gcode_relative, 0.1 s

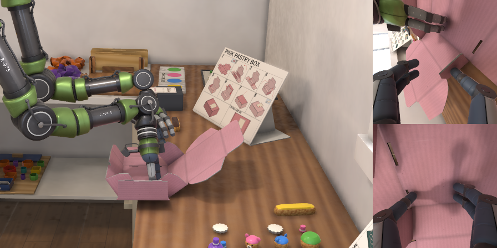R 525 -35 881, 15 3 -99, -3 100 2, 70, tips 0 -44 145, 12 43 147, -12 43 147. L 563 125 956, 41 -79 -46, -4 49 -87, 60, tips 0 39 145, 12 -38 146, -12 -38 146. Base. Camera 555 -1640 1690, 4 93 -36, 100 -3 3

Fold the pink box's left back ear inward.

T1 G91 G1 X0.0 Y0.0 Z0.0 A0.0 B0.0 C0.0 S71.5
T2 G91 G1 X6.1 Y-11.4 Z-3.2 A-0.1 B1.9 C1.8 S57.9
